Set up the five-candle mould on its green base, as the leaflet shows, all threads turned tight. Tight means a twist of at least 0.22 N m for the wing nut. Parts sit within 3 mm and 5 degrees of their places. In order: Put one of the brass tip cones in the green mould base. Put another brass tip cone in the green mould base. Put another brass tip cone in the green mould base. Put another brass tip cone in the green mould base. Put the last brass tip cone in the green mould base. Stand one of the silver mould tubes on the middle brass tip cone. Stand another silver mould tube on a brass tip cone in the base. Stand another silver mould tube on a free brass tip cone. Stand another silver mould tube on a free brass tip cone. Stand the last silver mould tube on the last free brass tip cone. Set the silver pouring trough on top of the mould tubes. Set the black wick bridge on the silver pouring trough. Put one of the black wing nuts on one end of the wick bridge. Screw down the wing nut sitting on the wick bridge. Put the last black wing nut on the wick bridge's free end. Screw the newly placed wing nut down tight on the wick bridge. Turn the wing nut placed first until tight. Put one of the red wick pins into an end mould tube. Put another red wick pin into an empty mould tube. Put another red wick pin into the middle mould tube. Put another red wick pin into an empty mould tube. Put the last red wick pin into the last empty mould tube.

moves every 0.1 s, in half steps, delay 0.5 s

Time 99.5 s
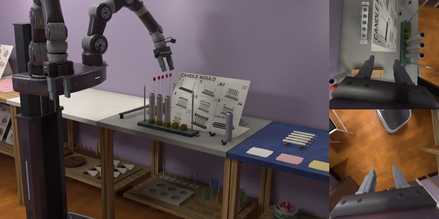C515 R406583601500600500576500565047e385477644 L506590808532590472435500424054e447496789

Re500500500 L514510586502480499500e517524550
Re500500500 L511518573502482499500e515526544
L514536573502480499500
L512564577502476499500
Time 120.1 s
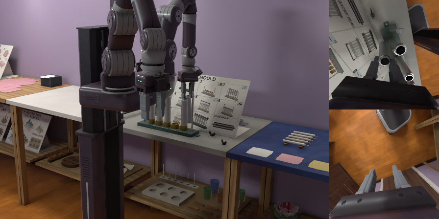C515 R490583543500600500576500565047e470477586 L526616746500600501408500460031e523490736

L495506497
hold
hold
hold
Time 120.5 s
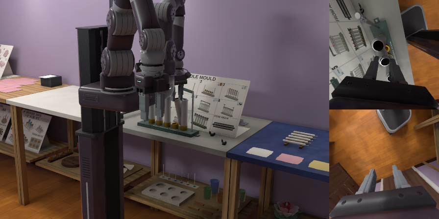C515 R490583542500600500576500565047e470477586 L515619741502600501410503457032e511493733

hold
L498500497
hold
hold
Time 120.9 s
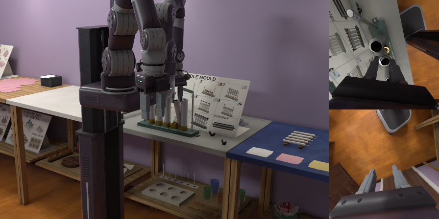C515 R491583542500600500576500565047e470477586 L515621741502600501410502457032e510494733

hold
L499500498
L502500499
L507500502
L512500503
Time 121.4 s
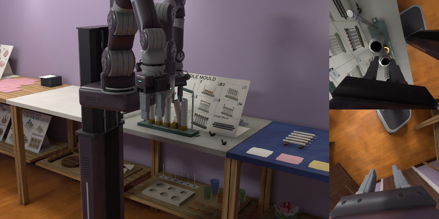C515 R490583542500600500576500565047e470477586 L515621741501600501410502457032e511494733

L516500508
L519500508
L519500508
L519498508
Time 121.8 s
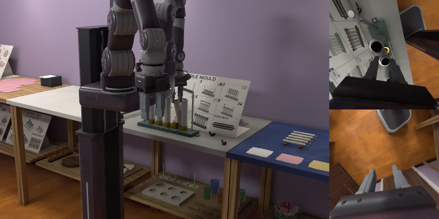C515 R490583542500600500576500565047e470477586 L515621741500600500410500457032e512495733

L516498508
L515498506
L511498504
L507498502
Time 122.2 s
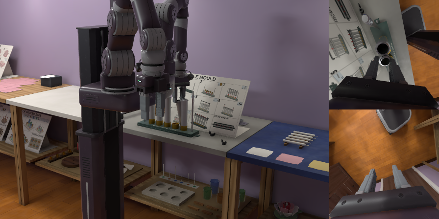C515 R490583542500600500576500565047e470477586 L519621742500600500410500457032e514495735

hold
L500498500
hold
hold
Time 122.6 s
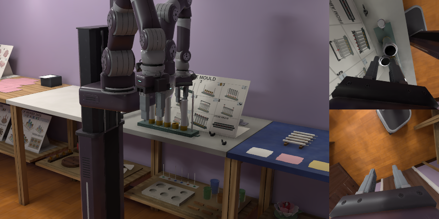C515 R490583542500600500576500565047e470477586 L522621744500600500410500457032e518495737

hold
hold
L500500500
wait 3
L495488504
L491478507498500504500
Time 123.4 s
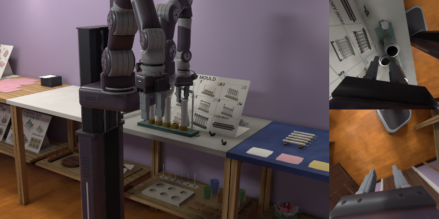C515 R490583542500600500576500565047e470477586 L523621744500600500410500457032e519495737

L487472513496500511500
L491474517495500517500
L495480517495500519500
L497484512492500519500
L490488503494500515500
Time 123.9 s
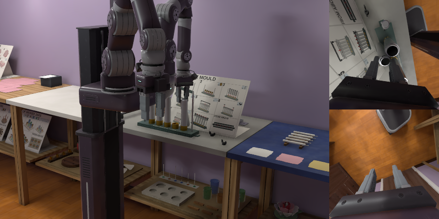C515 R490583542500600500576500565047e470477586 L522620745500600500410500457032e518493738

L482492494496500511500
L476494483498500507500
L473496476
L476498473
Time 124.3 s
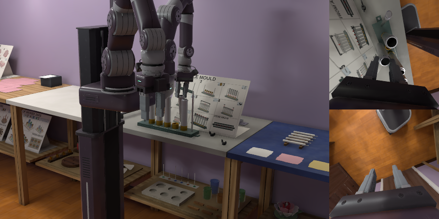C515 R490583542500600500576500565047e470477586 L521616747490599496410489457032e521490739

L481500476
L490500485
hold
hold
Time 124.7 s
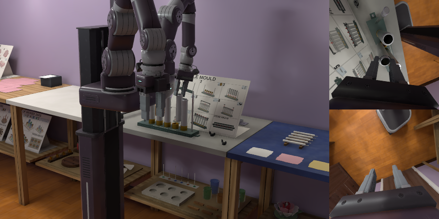C515 R490583542500600500576500565047e470477586 L517614746481598493412480458032e521490738

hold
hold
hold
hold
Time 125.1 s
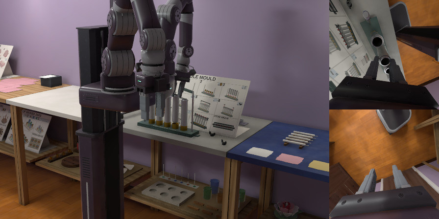C515 R490583542500600500576500565047e470477586 L514614742481598493412480458032e520489737

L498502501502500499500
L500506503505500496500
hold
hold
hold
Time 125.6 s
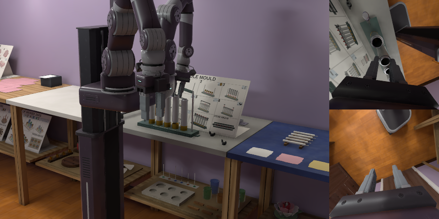C515 R490583542500600500576500565047e470477586 L514614742481598493412480458032e520489737

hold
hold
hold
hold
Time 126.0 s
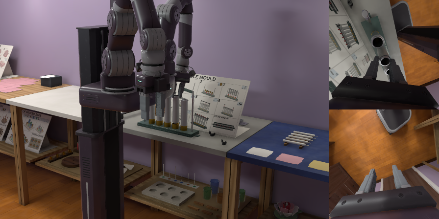C515 R490583542500600500576500565047e470477586 L514615742482598495411482457032e519490737

L499500498
L499502498
L500504500
L500504500
L500506500
L499510498
L499510498
L498506501
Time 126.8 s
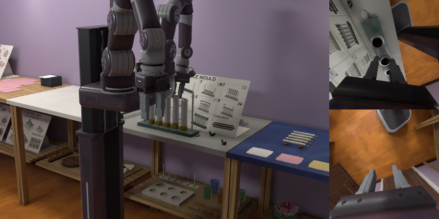C515 R490583542500600500576500565047e470477586 L514616742482598495411482457032e519490737

hold
L500504500
hold
hold
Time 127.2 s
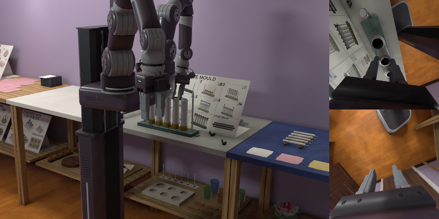C515 R490583542500600500576500565047e470477586 L514618742482598495411482457032e520492737

L500504500500500500513
hold
hold
hold
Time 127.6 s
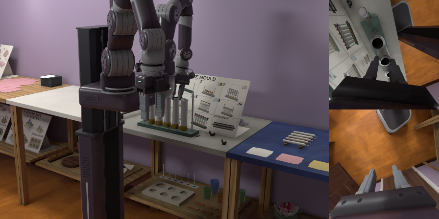C515 R490583542500600500576500565047e470477586 L514618742483598495411482457032e520493738

hold
hold
L499486498500500500533
L500474500
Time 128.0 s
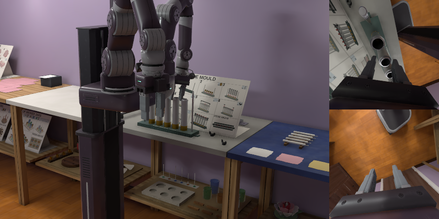C515 R490583542500600500576500565047e470477586 L514618742483598495411482457045e520493738

L502462506
L507456512500498500500e487466474
L522446528502496499500e482466461
L540438545502494496500
L556434561503490495500
